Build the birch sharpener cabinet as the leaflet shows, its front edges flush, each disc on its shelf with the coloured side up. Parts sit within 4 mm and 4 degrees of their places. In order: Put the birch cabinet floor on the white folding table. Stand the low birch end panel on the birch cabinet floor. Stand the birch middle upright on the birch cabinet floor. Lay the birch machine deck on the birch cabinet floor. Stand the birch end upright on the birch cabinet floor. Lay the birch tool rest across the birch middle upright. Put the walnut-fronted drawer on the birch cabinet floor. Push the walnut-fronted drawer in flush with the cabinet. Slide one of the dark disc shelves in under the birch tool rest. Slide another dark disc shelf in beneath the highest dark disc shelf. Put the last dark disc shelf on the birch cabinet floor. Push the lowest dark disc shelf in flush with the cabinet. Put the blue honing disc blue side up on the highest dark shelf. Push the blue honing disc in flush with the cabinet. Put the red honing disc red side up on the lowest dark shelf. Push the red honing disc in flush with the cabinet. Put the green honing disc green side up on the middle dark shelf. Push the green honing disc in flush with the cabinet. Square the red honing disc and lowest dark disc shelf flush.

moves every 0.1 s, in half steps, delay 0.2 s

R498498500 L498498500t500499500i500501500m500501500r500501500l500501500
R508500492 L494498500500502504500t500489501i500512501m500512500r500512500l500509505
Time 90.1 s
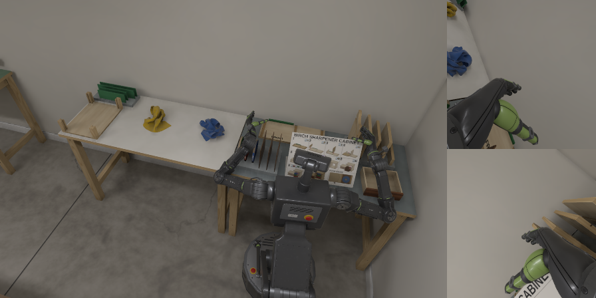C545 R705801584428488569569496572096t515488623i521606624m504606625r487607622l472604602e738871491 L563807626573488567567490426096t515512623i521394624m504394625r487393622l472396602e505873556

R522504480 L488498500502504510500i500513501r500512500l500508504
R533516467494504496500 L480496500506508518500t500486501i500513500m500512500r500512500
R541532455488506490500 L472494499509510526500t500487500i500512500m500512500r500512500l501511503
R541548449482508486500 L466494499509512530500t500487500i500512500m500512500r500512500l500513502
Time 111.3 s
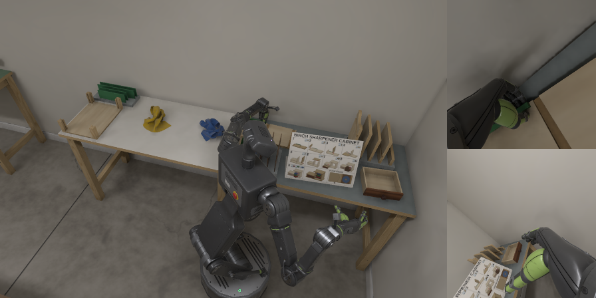C545 R647785440526526593596500473096t515488623i521606624m504606625r487607622l472604602e587846394 L584874691492598480467479408016t515469625i521437625m504438625r488438622l473436609e530814620

Lt500493499i500506499r500506500l500506500
Lt500493499i500506500m500501499r500501500l500506500
Lt501494498i500502499m500503498r500503499l500502500
Lt502480493i499508497m500506497r501505498
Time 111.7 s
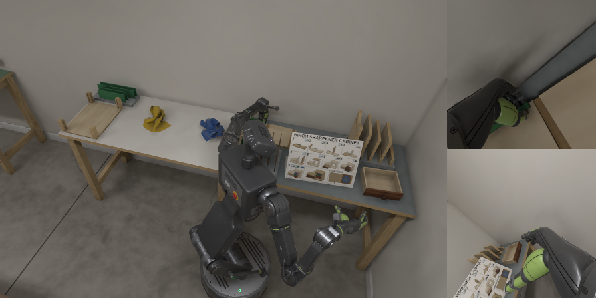C545 R647785440526526593596500473096t515488623i521606624m504606625r487607622l472604602e587846394 L584874691492598480467479408010t515466625i521441626m504441626r487443623l472444610e530814620

Lt504468485i499514493m500510496r501506498
Lt505463481i499518492m501511495r501507497
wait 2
Lt504464482
Li496517492
hold
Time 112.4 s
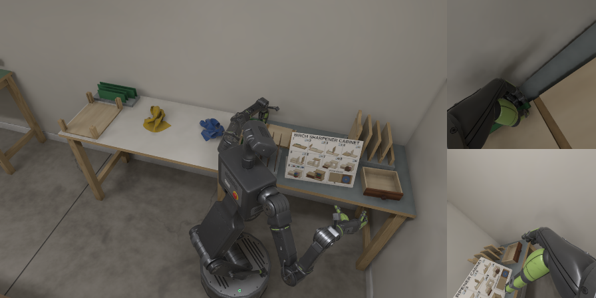C545 R647785440526526593596500473096t515488623i521606624m504606625r487607622l472604602e587846394 L583874691492598480467479408007t516464624i524443625m505442625r487443622l472445610e530814620

L498496498502500500500
L496484498508500498500
L496470498516500494500e444496513
L496454496522498492500
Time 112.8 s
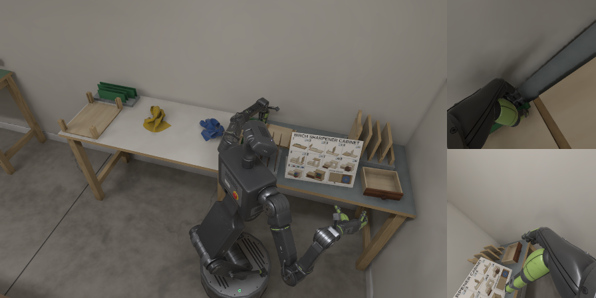C545 R647785440526526593596500473096t515488623i521606624m504606625r487607622l472604602e587846394 L584874691492598482466480408007t515464624i519443625m505442625r487443622l472445610e529814620

L498448494524498490500
L500442496524500490500
L500446498524500492500
L502456498520498492500
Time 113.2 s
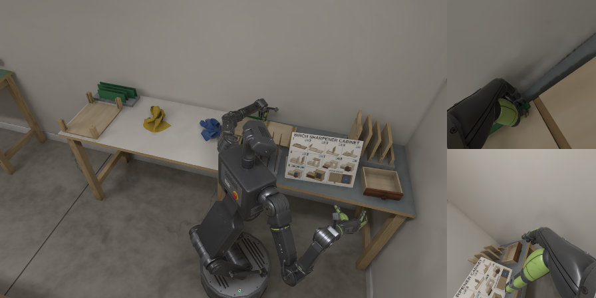C545 R646785440526526593596500473096t515488623i521606624m504606625r487607622l472604602e587846394 L583866691498600497466497406007t515464624i519443625m505442625r487443622l472445610e516813622

L502468498512500494500
hold
hold
hold
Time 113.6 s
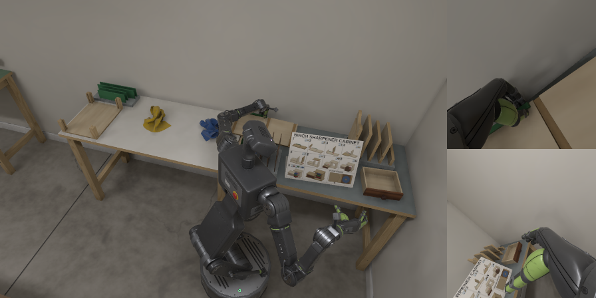C545 R647785440526526593596500473096t515488623i521606624m504606625r487607622l472604602e587846394 L584860691503600510465510407007t515464624i519443625m505443625r487444622l472445610e508812622

L498490496500498500500
hold
hold
L498484496506498498500
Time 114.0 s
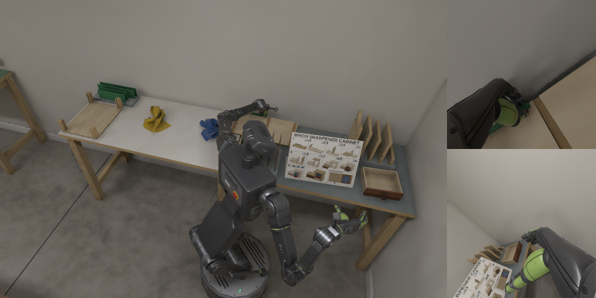C545 R647785440526526593596500473096t515488623i521606624m504606625r487607622l472604602e587846394 L584859691503599510466510407007t515464624i519443625m505443625r487444622l472445610e508812622

L500472496514500496500
L500462494520500494500
L498456496524498492500
L498454496526500489500
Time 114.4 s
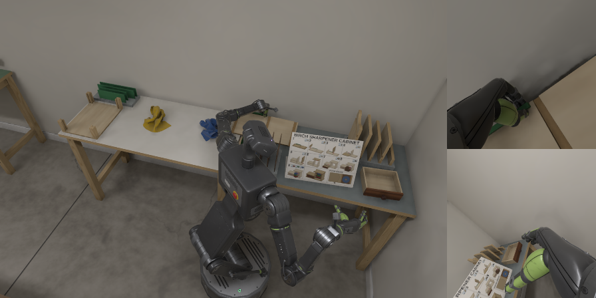C545 R647785440526526593596500473096t515488623i521606624m504606625r487607622l472604602e587846394 L584856691505598517466517408007t515464624i519443625m505443625r487444622l472445610e506811622

L498456496526500489500
L500458498524500490500
L500460498524500490500t504464482m500509496
L500462496526498491500
